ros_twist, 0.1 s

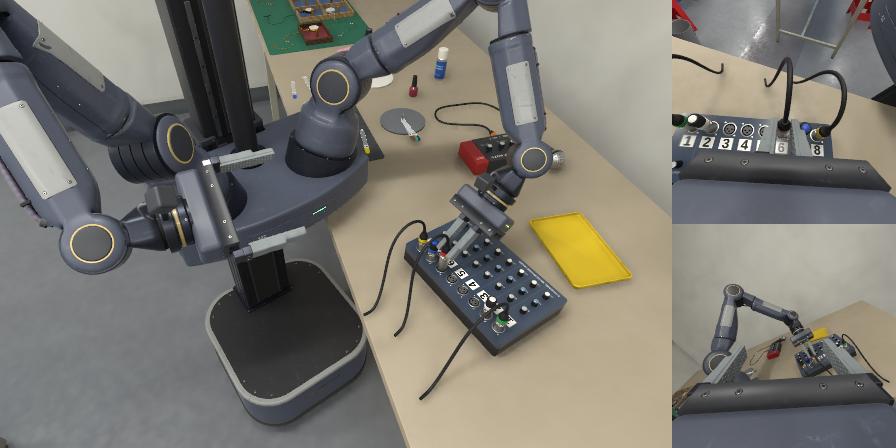R 361 -104 375, 14 99 -7, 90 -16 -41, 110. L 420 207 107, -4 -70 -72, -100 5 0, 17. Base. Camera 760 -275 768, -58 37 -73, 56 83 -2

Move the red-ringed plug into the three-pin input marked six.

right_twist: {linear: {x: 0.000, y: 0.000, z: 0.000}, angular: {x: 0.00, y: 0.00, z: 0.00}}
right_gripper: {position: 0.110}
left_twist: {linear: {x: -0.002, y: 0.000, z: -0.016}, angular: {x: 0.00, y: 0.00, z: 0.00}}
left_gripper: {position: 0.000}
cmd_vel: {linear: {x: 0.000, y: 0.000}, angular: {z: 0.00}}
